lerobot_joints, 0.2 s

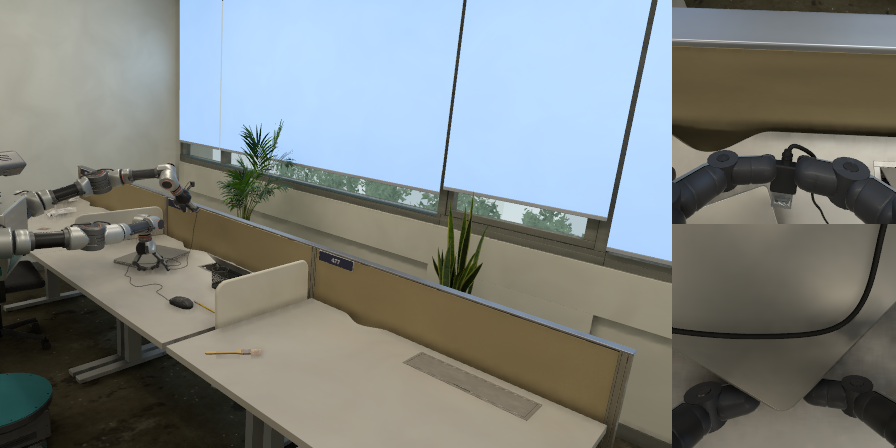R joints 87 -18 -88 32 -98 85 -135, 625 158 3, 10 1 -100, 99 8 10, 22, tips 0 -22 129, 23 85 142, 0 18 131, -23 84 142. L joints 110 26 -103 41 -106 71 -46, 846 370 240, 57 36 -74, 48 -88 -5, 8, tips 0 15 128, 23 -78 145, 0 -11 129, -23 -79 145. Torso joints 499. Base. Camera 667 -2303 861, 33 92 -24, 95 -32 7
{"right_j1.pos": 86.8, "right_j2.pos": -17.8, "right_j3.pos": -88.0, "right_j4.pos": 31.9, "right_j5.pos": -98.2, "right_j6.pos": 85.2, "right_j7.pos": -135.0, "right_grip.pos": 18, "right_thumb_x.pos": 0.0, "right_thumb_y.pos": -22.4, "right_thumb_z.pos": 129.3, "right_index_x.pos": 23.0, "right_index_y.pos": 85.4, "right_index_z.pos": 141.6, "right_middle_x.pos": 0.0, "right_middle_y.pos": 17.6, "right_middle_z.pos": 130.5, "right_ring_x.pos": -23.0, "right_ring_y.pos": 84.3, "right_ring_z.pos": 142.3, "left_j1.pos": 109.8, "left_j2.pos": 25.6, "left_j3.pos": -103.3, "left_j4.pos": 40.8, "left_j5.pos": -105.8, "left_j6.pos": 71.5, "left_j7.pos": -45.7, "left_grip.pos": 6, "left_thumb_x.pos": 0.0, "left_thumb_y.pos": 14.5, "left_thumb_z.pos": 127.6, "left_index_x.pos": 23.0, "left_index_y.pos": -78.3, "left_index_z.pos": 144.7, "left_middle_x.pos": 0.0, "left_middle_y.pos": -11.2, "left_middle_z.pos": 129.5, "left_ring_x.pos": -23.0, "left_ring_y.pos": -79.0, "left_ring_z.pos": 144.6, "t1.pos": 499.1, "forward.pos": 0.0, "left.pos": 0.0, "turn_left.pos": 0.0}

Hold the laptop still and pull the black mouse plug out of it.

{"right_j1.pos": 86.1, "right_j2.pos": -19.9, "right_j3.pos": -87.7, "right_j4.pos": 26.7, "right_j5.pos": -97.5, "right_j6.pos": 85.9, "right_j7.pos": -138.2, "right_grip.pos": 15, "right_thumb_x.pos": 0.0, "right_thumb_y.pos": -21.4, "right_thumb_z.pos": 129.3, "right_index_x.pos": 23.0, "right_index_y.pos": 83.9, "right_index_z.pos": 142.5, "right_middle_x.pos": 0.0, "right_middle_y.pos": 16.6, "right_middle_z.pos": 130.5, "right_ring_x.pos": -23.0, "right_ring_y.pos": 83.9, "right_ring_z.pos": 142.5, "left_j1.pos": 109.4, "left_j2.pos": 25.3, "left_j3.pos": -103.2, "left_j4.pos": 40.0, "left_j5.pos": -105.7, "left_j6.pos": 71.3, "left_j7.pos": -46.1, "left_grip.pos": 0, "left_thumb_x.pos": 0.0, "left_thumb_y.pos": -2.6, "left_thumb_z.pos": 116.6, "left_index_x.pos": 23.0, "left_index_y.pos": -77.9, "left_index_z.pos": 144.9, "left_middle_x.pos": 0.0, "left_middle_y.pos": 16.5, "left_middle_z.pos": 108.4, "left_ring_x.pos": -23.0, "left_ring_y.pos": -78.7, "left_ring_z.pos": 144.8, "t1.pos": 499.1, "forward.pos": 0.0, "left.pos": 0.0, "turn_left.pos": 0.0}
